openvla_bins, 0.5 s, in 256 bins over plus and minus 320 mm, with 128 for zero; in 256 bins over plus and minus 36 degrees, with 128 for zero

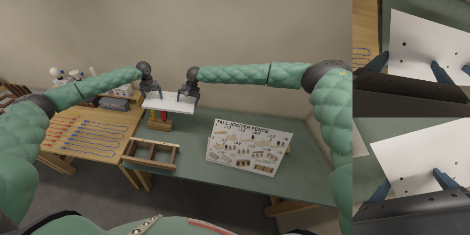R 71 -105 887, -14 62 77, -97 -23 1, 110. L -159 -139 913, 14 67 73, 97 4 -22, 110. Base. Camera 860, 0 -67 -74

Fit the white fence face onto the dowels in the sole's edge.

113 160 99 131 128 128 255 113 160 99 133 129 128 252 128 128 128
